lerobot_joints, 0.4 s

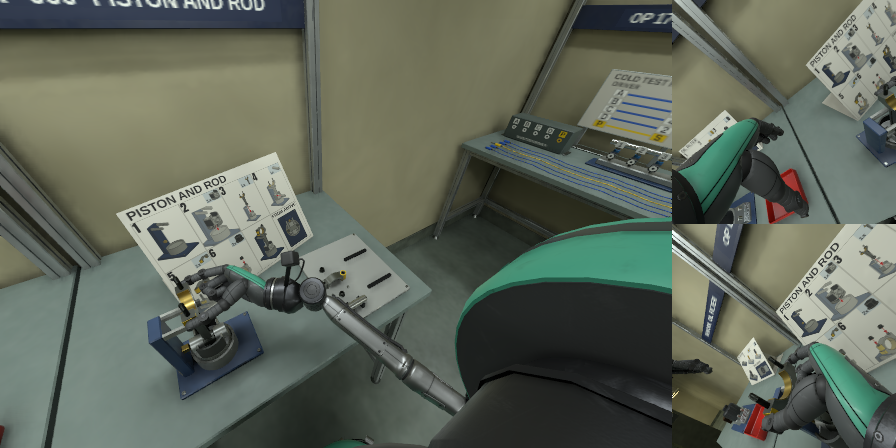R joints -3 13 -18 109 84 -35 20, 432 34 187, -3 100 -2, 100 3 -2, 57, tips 15 -3 124, 15 94 125, 7 45 62, -10 43 56, -22 42 51. L joints 55 85 -38 135 71 -78 50, 401 271 312, 0 0 -100, -100 0 0, 96, tips 15 12 123, 21 -106 124, 4 -106 125, -13 -107 122, -28 -104 102. Torso joints 345. Base. Camera 89 -47 582, 63 -42 -65, -54 -84 2
{"right_j1.pos": -2.7, "right_j2.pos": 13.0, "right_j3.pos": -18.0, "right_j4.pos": 108.8, "right_j5.pos": 83.9, "right_j6.pos": -34.9, "right_j7.pos": 19.9, "right_grip.pos": 60, "right_thumb_x.pos": 15.3, "right_thumb_y.pos": -2.6, "right_thumb_z.pos": 124.4, "right_index_x.pos": 14.7, "right_index_y.pos": 93.8, "right_index_z.pos": 125.3, "right_middle_x.pos": 6.7, "right_middle_y.pos": 45.3, "right_middle_z.pos": 62.4, "right_ring_x.pos": -10.3, "right_ring_y.pos": 43.0, "right_ring_z.pos": 55.7, "right_little_x.pos": -21.8, "right_little_y.pos": 41.6, "right_little_z.pos": 51.2, "left_j1.pos": 54.9, "left_j2.pos": 85.2, "left_j3.pos": -37.7, "left_j4.pos": 135.4, "left_j5.pos": 70.8, "left_j6.pos": -78.3, "left_j7.pos": 49.7, "left_grip.pos": 100, "left_thumb_x.pos": 15.1, "left_thumb_y.pos": 12.0, "left_thumb_z.pos": 123.1, "left_index_x.pos": 21.1, "left_index_y.pos": -105.7, "left_index_z.pos": 124.2, "left_middle_x.pos": 4.0, "left_middle_y.pos": -106.2, "left_middle_z.pos": 125.3, "left_ring_x.pos": -12.5, "left_ring_y.pos": -106.9, "left_ring_z.pos": 121.5, "left_little_x.pos": -28.1, "left_little_y.pos": -104.4, "left_little_z.pos": 102.2, "t1.pos": 345.2, "forward.pos": 0.0, "left.pos": 0.0, "turn_left.pos": 0.0}

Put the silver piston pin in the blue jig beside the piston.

{"right_j1.pos": -2.7, "right_j2.pos": 13.0, "right_j3.pos": -18.1, "right_j4.pos": 108.8, "right_j5.pos": 83.9, "right_j6.pos": -34.9, "right_j7.pos": 19.9, "right_grip.pos": 69, "right_thumb_x.pos": 15.3, "right_thumb_y.pos": -9.6, "right_thumb_z.pos": 124.4, "right_index_x.pos": 14.7, "right_index_y.pos": 101.8, "right_index_z.pos": 125.3, "right_middle_x.pos": 6.7, "right_middle_y.pos": 44.0, "right_middle_z.pos": 71.1, "right_ring_x.pos": -10.2, "right_ring_y.pos": 40.6, "right_ring_z.pos": 63.5, "right_little_x.pos": -21.7, "right_little_y.pos": 39.2, "right_little_z.pos": 56.6, "left_j1.pos": 54.9, "left_j2.pos": 85.2, "left_j3.pos": -37.7, "left_j4.pos": 135.4, "left_j5.pos": 70.8, "left_j6.pos": -78.3, "left_j7.pos": 49.7, "left_grip.pos": 100, "left_thumb_x.pos": 15.0, "left_thumb_y.pos": 12.0, "left_thumb_z.pos": 123.1, "left_index_x.pos": 21.1, "left_index_y.pos": -105.6, "left_index_z.pos": 124.2, "left_middle_x.pos": 4.0, "left_middle_y.pos": -106.2, "left_middle_z.pos": 125.3, "left_ring_x.pos": -12.6, "left_ring_y.pos": -106.9, "left_ring_z.pos": 121.5, "left_little_x.pos": -28.1, "left_little_y.pos": -104.4, "left_little_z.pos": 102.2, "t1.pos": 345.2, "forward.pos": 0.0, "left.pos": 0.0, "turn_left.pos": 0.0}
